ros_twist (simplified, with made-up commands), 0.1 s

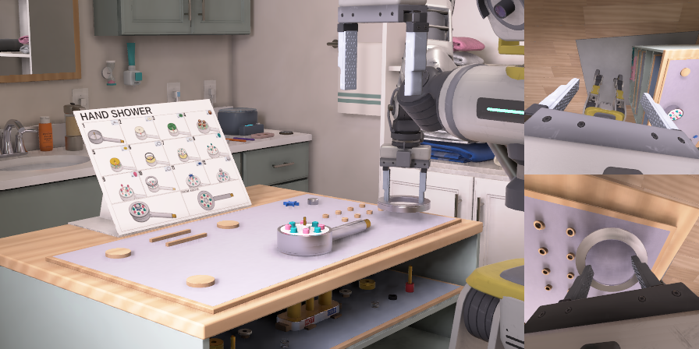R -209 -557 59, 0 0 -100, -66 76 -1, 68. L 401 44 378, 0 0 -100, 0 -100 0, 110. Base. Camera 1066 803 442, -54 -83 -18, -84 54 0

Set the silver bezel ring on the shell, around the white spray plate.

right_twist: {linear: {x: 0.177, y: -0.058, z: 0.115}, angular: {x: -0.01, y: -0.01, z: 0.62}}
right_gripper: {position: 0.073}
left_twist: {linear: {x: 0.000, y: 0.000, z: 0.000}, angular: {x: 0.00, y: 0.00, z: 0.00}}
left_gripper: {position: 0.110}
cmd_vel: {linear: {x: 0.000, y: 0.000}, angular: {z: 0.00}}
